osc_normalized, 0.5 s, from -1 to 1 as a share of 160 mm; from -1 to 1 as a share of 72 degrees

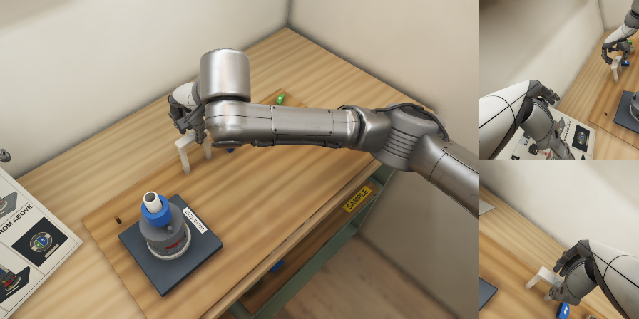R 722 -23 949, 0 0 -100, 98 18 0, 30, tips 15 28 134, 25 74 136, 7 74 136, -11 43 71. L 655 309 1092, 0 0 -100, -94 34 0, 104, tips 9 10 133, 25 -112 135, 6 -113 135, -11 -113 131. Base. Camera 257 125 1491, 52 -29 -80, -52 -86 -2

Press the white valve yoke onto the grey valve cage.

[0.001, 0.002, -0.025, 0.000, 0.000, 0.000, 0.95, 0.011, 0.137, -0.047, -0.008, -0.077, -0.022, -0.006, -0.077, -0.028, 0.000, 0.001, -0.017, 0.000, 0.000, 0.000, 0.000, 0.000, 0.000, -1.00, 0.000, 0.000, 0.000, 0.000, 0.000, 0.000, 0.000, 0.000, 0.000, 0.000, 0.000, 0.000, 0.000, 0.000, 0.000]
